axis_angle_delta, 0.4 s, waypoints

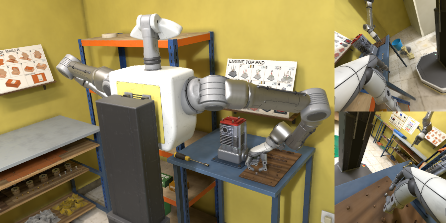R 492 -220 27, -5 2 -100, -38 92 4, 8, tips 17 34 123, 18 68 124, 7 47 80, -11 44 71. L 311 359 117, 0 0 -100, -30 95 0, 74, tips 9 10 133, 16 -112 134, 6 -47 81, -11 -43 72. Base. Camera -827 -788 817, 73 61 -31, 62 -78 -8

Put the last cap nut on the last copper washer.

right position: -0.2 -0.1 -1.2; rotation: -0.62 0.29 -0.73 0.2; gripper: 0.8; thumb: 0.0 0.0 0.0; index: 0.0 0.0 0.0; middle: 0.0 0.0 0.0; ring: 0.0 0.0 0.0
left position: 0.0 0.0 0.0; gripper: 7.4; thumb: 0.0 0.0 0.0; index: 0.0 0.0 0.0; middle: 0.0 0.0 0.0; ring: 0.0 0.0 0.0
base: 0.0 0.0 0.0
